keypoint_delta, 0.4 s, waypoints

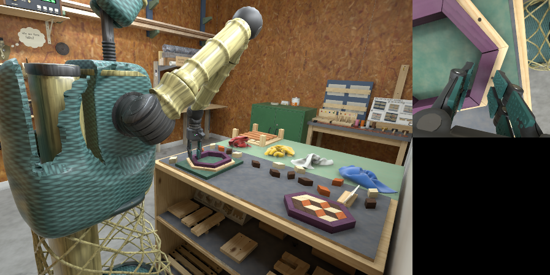R -46 425 1165, 1 100 -1, -95 1 -30, 34. Base. Camera 508, 1 27 96, 100 -4 0

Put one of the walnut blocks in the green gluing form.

R634486476521500497479501502 B500500500
